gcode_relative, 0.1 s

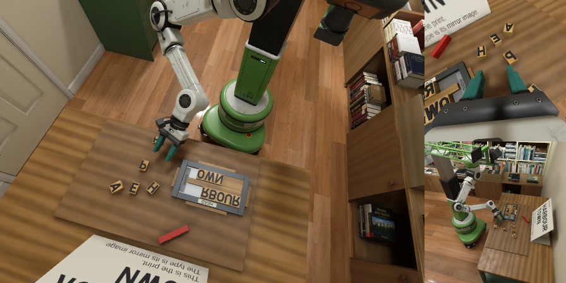R 705 -101 93, 75 -11 -66, -15 -99 0, 50. Base. Camera 862 155 794, -38 -16 -91, -49 87 6

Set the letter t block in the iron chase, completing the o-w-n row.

G91 G1 X-8.5 Y-10.8 Z-0.4 A0.2 B0.2 C3.9 S49.8
